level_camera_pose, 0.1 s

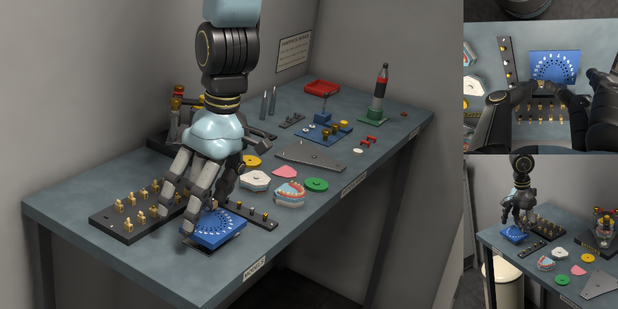R 15 524 862, 0 100 2, -65 1 -76, 9, tips 0 -17 175, 30 94 176, 0 16 177, -30 94 176. Camera 589, 4 45 89, 100 -9 0
R504631466500600502435501424009t500500500i500500500m500500500r500500500

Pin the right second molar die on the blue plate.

R504632465500600502435501424000t500511496m500482492
